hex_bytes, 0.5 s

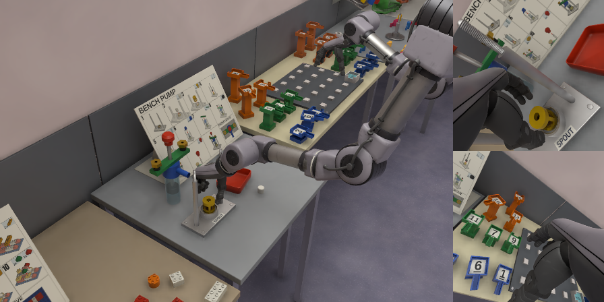R 395 694 1528, 0 100 0, -68 0 73, 96, tips 15 -12 123, 26 105 124, 5 106 125, -16 106 122, -40 102 103. L -46 876 1009, -14 98 -13, 70 0 -72, 57, tips 15 -11 125, 24 -83 126, 5 -83 125, -11 -40 66, -27 -38 60. Base. Camera 966, 0 58 82, 100 -1 0

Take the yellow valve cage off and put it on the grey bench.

80080080080080080000080080080080080080080080080080080080080080080080B80584180080080066D800800800800800800800816801800800800800800800800800800
